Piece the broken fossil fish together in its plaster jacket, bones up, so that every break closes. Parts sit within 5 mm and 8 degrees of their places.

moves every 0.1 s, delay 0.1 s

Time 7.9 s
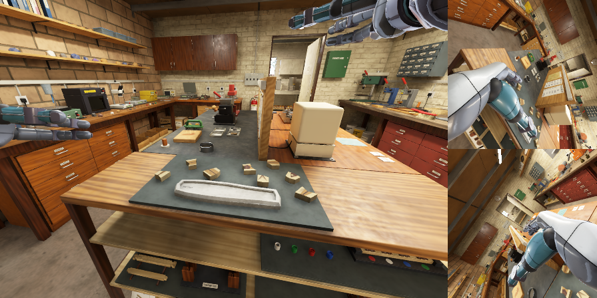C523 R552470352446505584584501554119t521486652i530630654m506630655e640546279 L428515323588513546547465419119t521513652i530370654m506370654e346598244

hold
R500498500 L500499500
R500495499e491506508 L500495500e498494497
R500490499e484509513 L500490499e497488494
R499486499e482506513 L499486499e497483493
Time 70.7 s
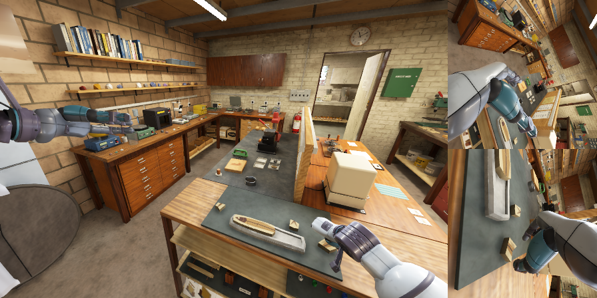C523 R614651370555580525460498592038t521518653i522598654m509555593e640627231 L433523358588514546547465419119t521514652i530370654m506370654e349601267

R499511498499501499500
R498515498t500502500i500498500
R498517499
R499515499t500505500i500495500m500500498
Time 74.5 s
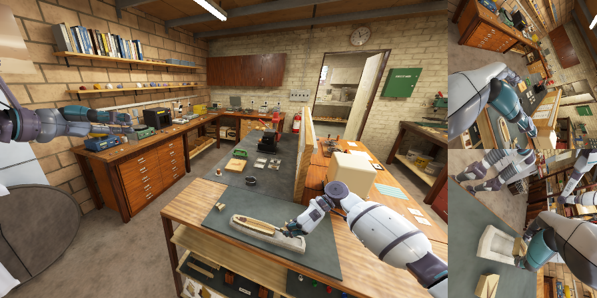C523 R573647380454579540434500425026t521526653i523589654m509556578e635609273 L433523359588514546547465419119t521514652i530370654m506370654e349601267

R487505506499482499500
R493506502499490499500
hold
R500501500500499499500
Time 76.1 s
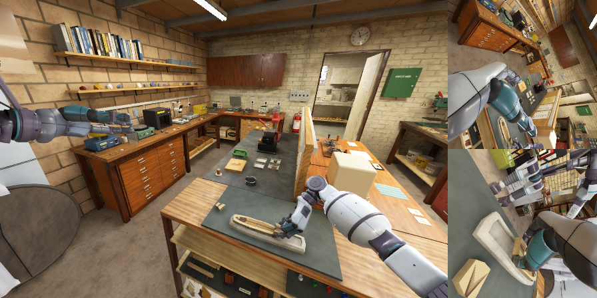C523 R567652383444579526458500409026t521526653i523589654m509556578e625606287 L433523359588514546547465419119t521514652i530370654m506370654e349601267

R498510501
R498507502
R498506501
R499504500
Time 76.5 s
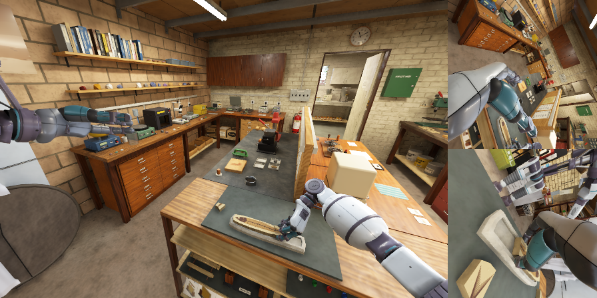C523 R566656383444579526458500409026t521526653i523589654m509556578e623608287 L433523359588514546547465419119t521514652i530370654m506370654e349601267

R500503500
Rt502512498i501489498
hold
hold
hold
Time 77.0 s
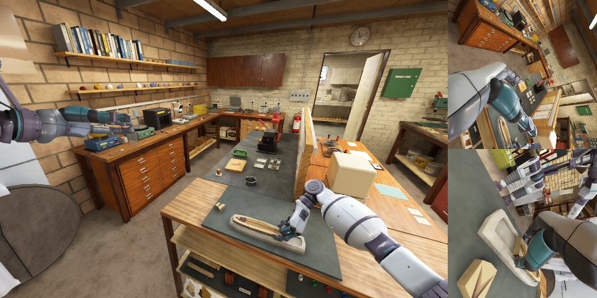C523 R566656384444579526458499409026t521526653i522589654m509556578e623608288 L433523359588514546547465419119t521514652i530370654m506370654e349601267

Rt501506499i500495499
R499501500t499500500i500499500
Rt500499500i500501500
R499499500
R500495500t500500499i500502500
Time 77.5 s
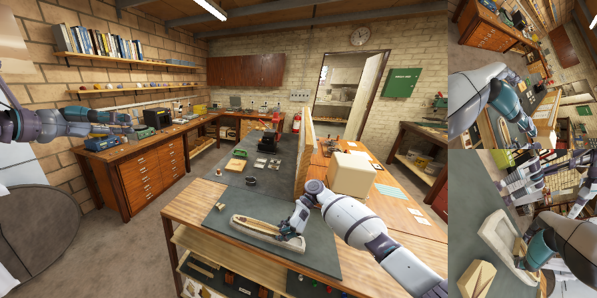C523 R566656383444579525458499409028t521524653i522589654m509556578e623608288 L433523359588514546547465419119t521514652i530370654m506370654e349601267

R500490501t500499500i500502500
R499484501t500495500i500505500m500500501
R496481502500502500500t500498500i500503500m500499506
R488484506500508500500t500498500i500503500m500498509
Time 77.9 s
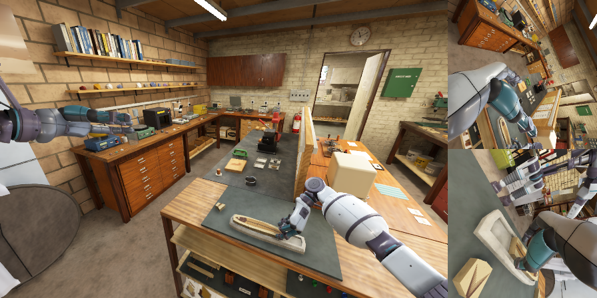C523 R566652384444579526458500409032t521522653i522593654m509556578e624607288 L433523359588514546547465419119t521514652i530370654m506370654e349601267

R479490512499515499500m500498509
R466497518498523498500i499501500m500500507e497508497
R457498525498529498500m500500505e495510497
R450499529498534499500e491513498
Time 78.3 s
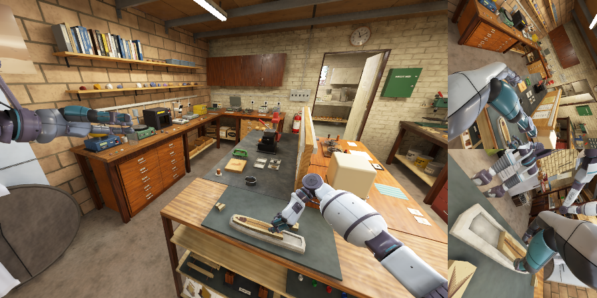C523 R558648389452580535440499420034t521520653i522595654m509554589e623608287 L433523359588514546547465419119t521514652i530370654m506370654e349601267

R446499531498537499500m500500502
R444499532499538499500
R444499532499538499500
R445499532499538500500
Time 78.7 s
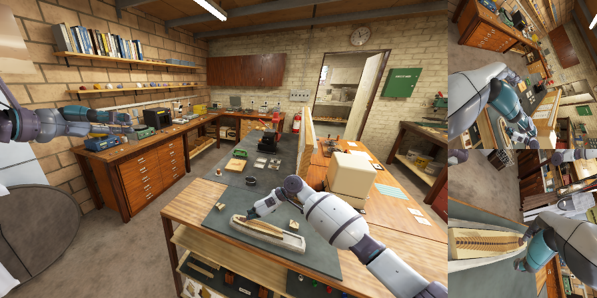C523 R537648402477584550409499460034t521520653i521596654m509554592e617613289 L433523358588514546547465419119t521514652i530370654m506370654e349601267

R445498533499537501500
R446499533499536501500
R446499533499536501500
R449500532499534501500
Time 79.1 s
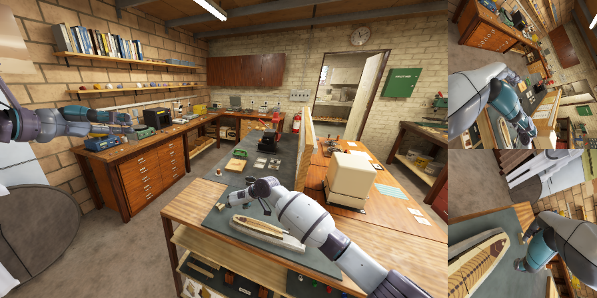C523 R516648416506586551401499512034t521520653i521596654m509554593e602616297 L433523358588514546547465419119t521514652i530370654m506370654e349601267

R453501529499531501500
R464503523500525501500
R475504515501518500500
R487504508501510500500
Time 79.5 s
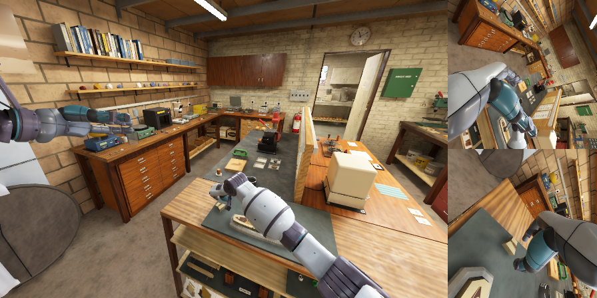C523 R499648428524588540415499553034t521520653i521596654m509554593e578617306 L433523358588514546547465419119t521514652i530370654m506370654e349601267

R495503503
hold
hold
R500501500
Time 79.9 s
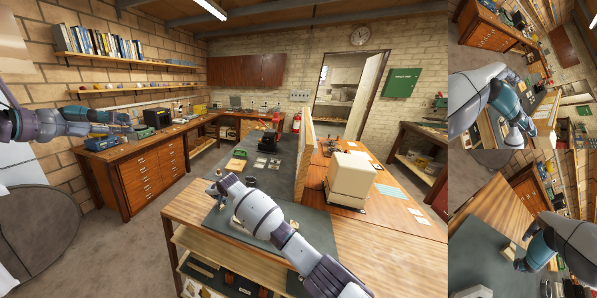C523 R495650430528588539421498561034t521520653i521596654m509554593e572618307 L433523358588514546547465419119t521514652i530370654m506370654e349601267

hold
hold
hold
R500503500500501500500
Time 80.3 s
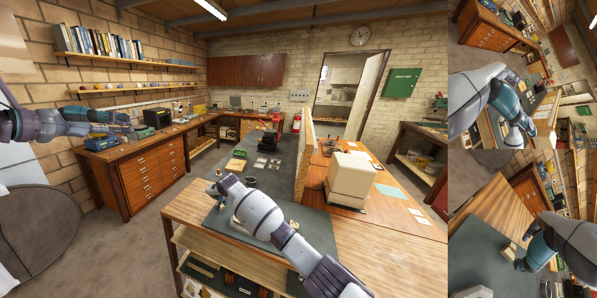C523 R495650430528588539420498561034t521520653i521596654m509554593e572618307 L433523358588514546547465419119t521514652i530370654m506370654e349601267

R499506501
R499512501
R499515501500501499500t500501500i500499500
R500518500
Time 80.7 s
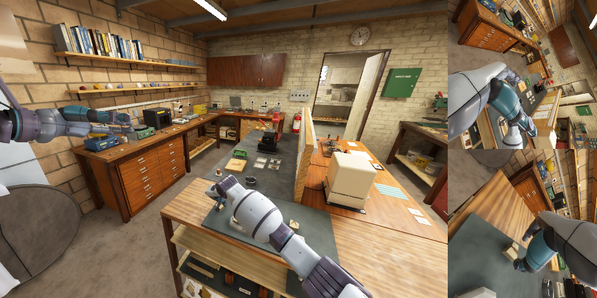C523 R495653430528588538421498561034t521520653i521596654m509554593e571618307 L433523358588514546547465419119t521514652i530370654m506370654e349601267

R500516500t500505500i501496500m500500499
R500513500t500502500i500498500m500500501
R500508500t500505500i501495500m500500501
R500504500t500507500i501493500
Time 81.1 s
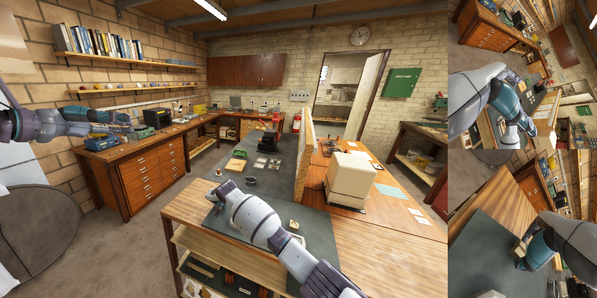C523 R495660430529588538422499562030t522523653i522593654m509554593e569620305 L433523358588514546547465419119t521514652i530370654m506370654e349601267

Rt500501500i500498500
Rt500503500i500497500m500500499
Rt500507499i500493499m500499496
Rt500511498i501489498
Rt501510498m500500496
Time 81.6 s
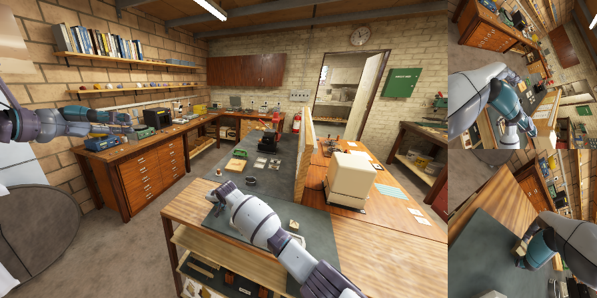C523 R495660430529588538422499562023t521528653i522588654m509554592e569621305 L433523358588514546547465419119t521514652i530370654m506370654e349601267

Rt501511498i502489498m500500496
Rm500500496
R500499500m500500496
R500495500i501489498m500500496
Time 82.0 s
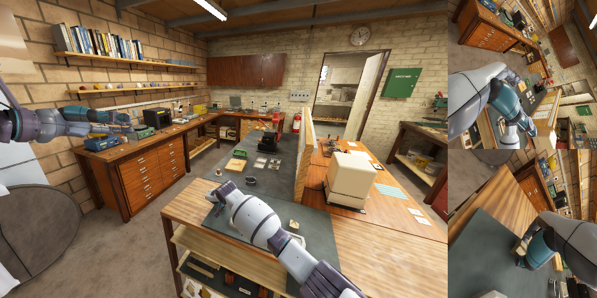C523 R495660430529588538422499562021t521529653i523587654m509554586e569621305 L433523358588514546547465419119t521514652i530370654m506370654e349601267

R500488500
R501477500500499500500m500500496
R504471498499497500500
R514472492499492500500
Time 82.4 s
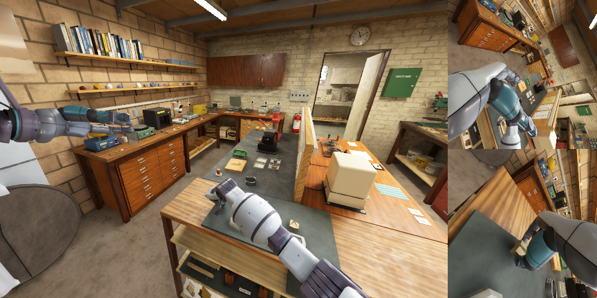C523 R495655430529588538421499562021t521528653i522587654m509554582e570619306 L433523358588514546547465419119t521514652i530370654m506370654e349601267

R525479484500486500500m500502499
R539490475499477500500
R550497469499470500500
R560500465499465500500
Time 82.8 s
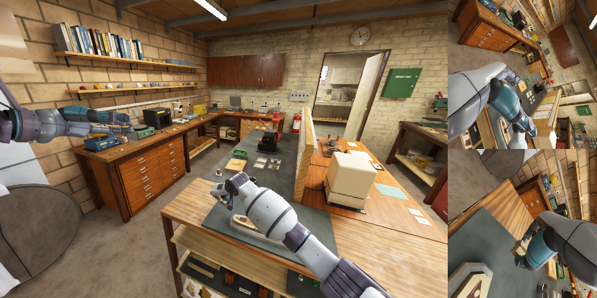C523 R504646424521588544410500544022t522528653i522587654m509555579e585617304 L433523358588514545547465419119t521514652i530370654m506370654e349601267

R563501463498463500500
R563500463498462501500
R562500464497462501500
R563501464497462500500
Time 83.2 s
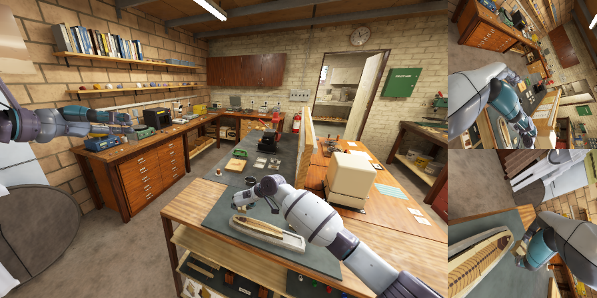C523 R527646409498587549400501494022t522528653i522587654m509556579e611613293 L433523358588514545547465419119t521514652i530370654m506370654e349601267

R562501465497461500500
R562502465497461500500
R561501466498462500500
R557501468498465499500
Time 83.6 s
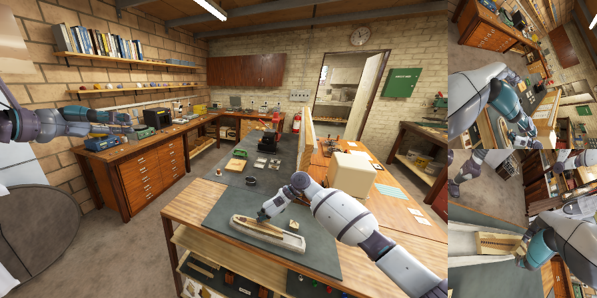C523 R552646393472588539419501442022t522528653i522587654m509556579e623608287 L433523358588514545547465419119t521514652i530370654m506370654e349601267

R549503472498469499500
R536505479497477499500
R524506486498484499500
R512505492498491498500
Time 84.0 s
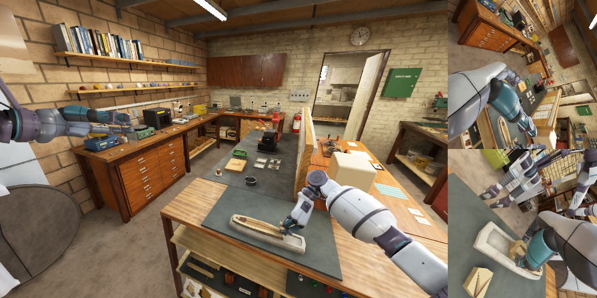C523 R572647381458588524450500413022t522528653i522587654m509556579e628603287 L433523358588514546547465419119t521514652i530370654m506370654e349601267

R505504497
R501501500499499499500
hold
R500500500
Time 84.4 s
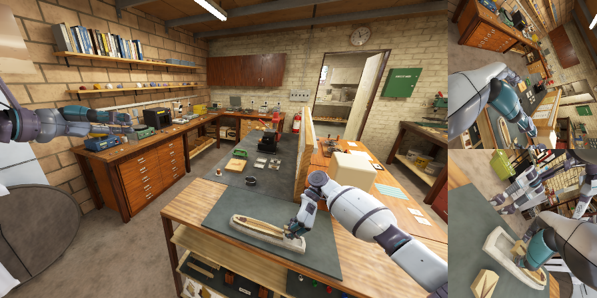C523 R575649379457588519458500409022t522528653i522587654m509556579e628602287 L433523358588514546547465419119t521514652i530370654m506370654e349601267

hold
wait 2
R500500500501500501500
R500501500
R501503499501500501500
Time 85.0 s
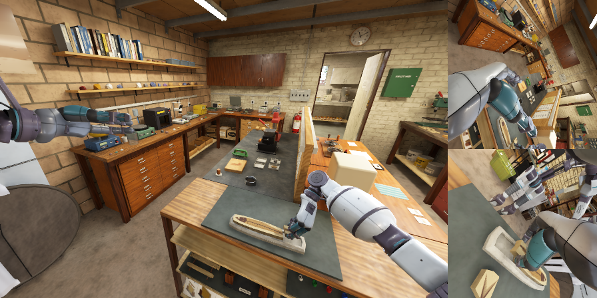C523 R575649379457588520458500409022t522528653i522587654m509556579e628602287 L433523358588514546547465419119t521514652i530370654m506370654e349601267

R500504499501499502500e502499498
R500507499
R500508500
R499511500
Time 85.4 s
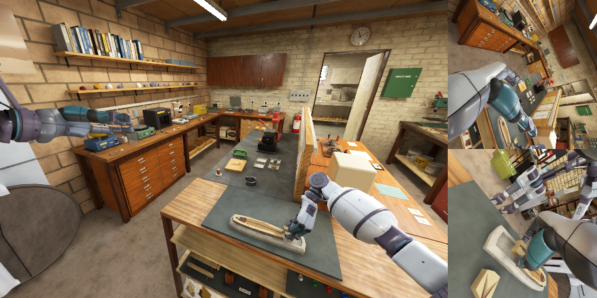C523 R575650379455587520459500409022t522528653i522587654m509556579e628602287 L433523359588514546547465419119t521514652i530370654m506370654e349601267

R498511501
R498510501
R498508501
R499505501
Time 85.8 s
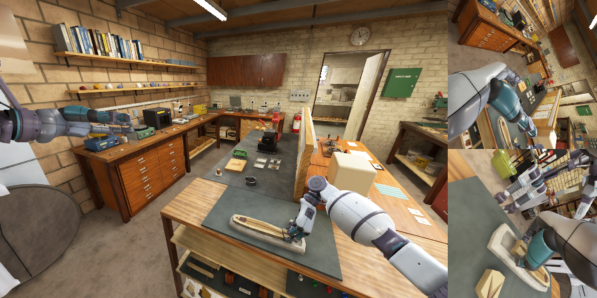C523 R575655379455587520459500409022t522528653i522587654m509556579e627604287 L433523359588514546547465419119t521514652i530370654m506370654e349601267

R499503500
hold
hold
hold
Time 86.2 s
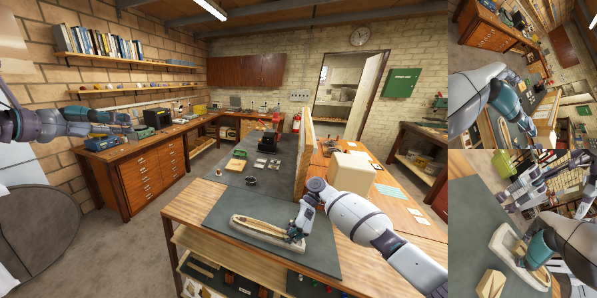C523 R574656380455587520459500409023t521528653i522587654m509556579e626605288 L433523359588514546547465419119t521514652i530370654m506370654e349601268

hold
Rt501508499i501492499m500500499
R500502501t500503500i500497500m500500499
Rt500499500i500501500m500500501
R499500500m500500501
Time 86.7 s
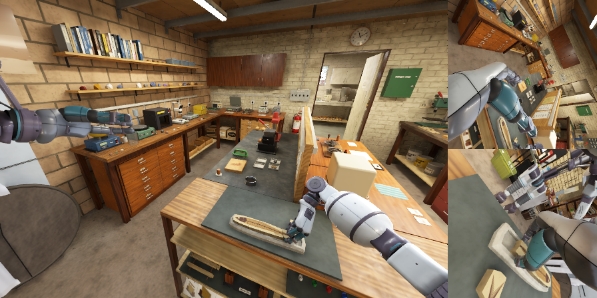C523 R574656380455587520459499409024t521527653i522587655m509556579e626604287 L433523359588514546547465419119t521514652i530370654m506370654e349601267

R499497500i500501500
R500491500t500500499i500502500
R501483501500501500500t500497500i500503500
R501480501500503500500t500498500i500502500m500500501
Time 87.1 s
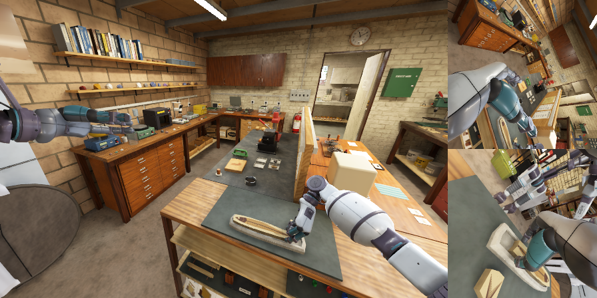C523 R574653379455587520459500409025t522526653i522589654m509556580e627604287 L433523358588514546547465419119t521514652i530370654m506370654e349601267

R501485502500507500500t500496500i499505500m500499506
R503491504500513500500t500497500m500500507
R507496506499520500500m500500507
R509498508500526500500m500500507e518503478
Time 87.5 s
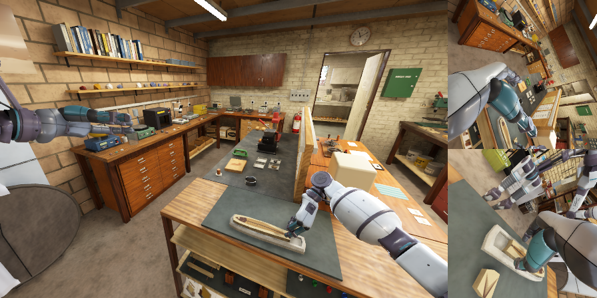C523 R575648381459587526446500416032t521522653i521594654m509555586e630603285 L433523359588514546547465419119t521514652i530370654m506370654e349601267

R510499509500531500500m500499506
R510500510500533501500
R510500511500534501500
R509500512500534501500
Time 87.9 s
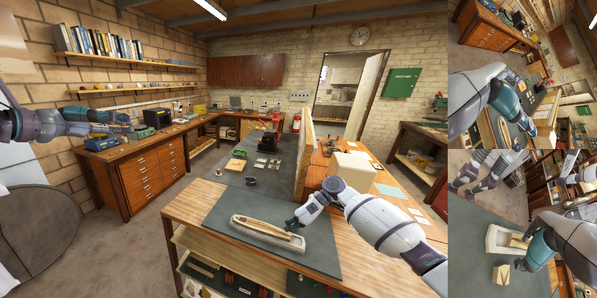C523 R580648386474588540415499447032t521522653i521594654m509554592e636605276 L433523359588514545547465419119t521514652i530370654m506370654e349601267

R509499512500534501500
R509500512501534500500e515501476
R509500512501534500500e514499479
R509500512501533501500
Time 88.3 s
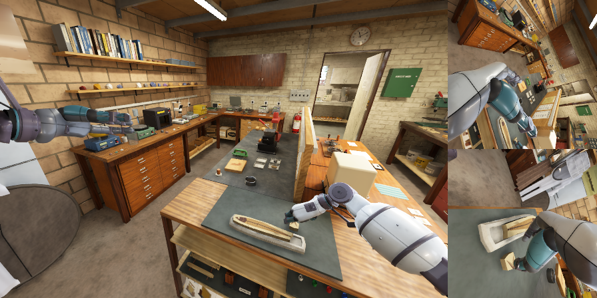C523 R585648391497589546400499494032t521522653i521594654m509554593e642606266 L433523358588514545547465419119t521514652i530370654m506370654e349601267

R508501512501530501500
R507503511501526500500
R505505508501520500500
R503506505501514500500
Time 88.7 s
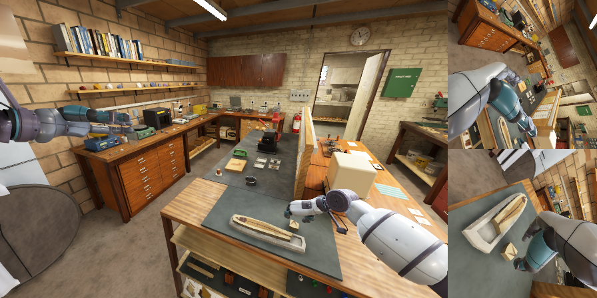C523 R589648396515589543406499535032t521522653i521594654m509554593e644607261 L433523358588514546547465419119t521514652i530370654m506370654e349601267

R502506502501508500500
R501504501
hold
hold
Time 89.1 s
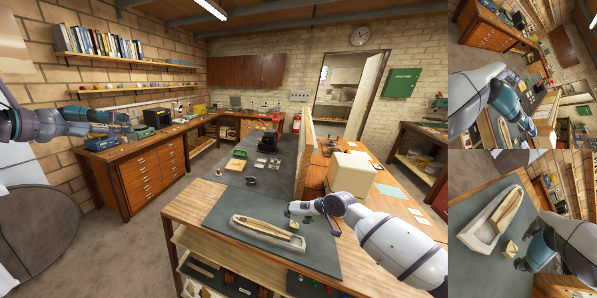C523 R590650397519589542410498544032t521522653i521594654m509554593e644608260 L433523358588514546547465419119t521514652i530370654m506370654e349601267

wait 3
R499503500
R499506500
R498511500499500499500
R498514500t500502500i500499500
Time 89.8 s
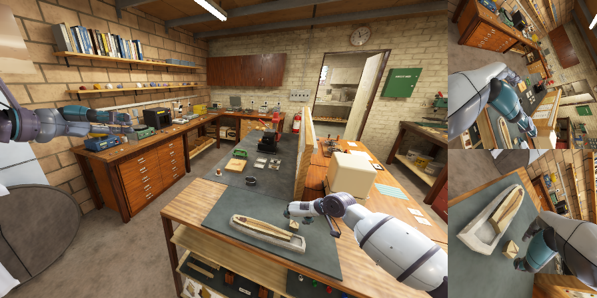C523 R589651397519589542410498544032t521522653i521594654m509554593e644609260 L433523358588514546547465419119t521514652i530370654m506370654e349601267

R498516500t500501500
R500516499t500505500i500496500m500500499
R500512499t500502500i500498500m500500501
R500508499t500505500i501495500m500500501
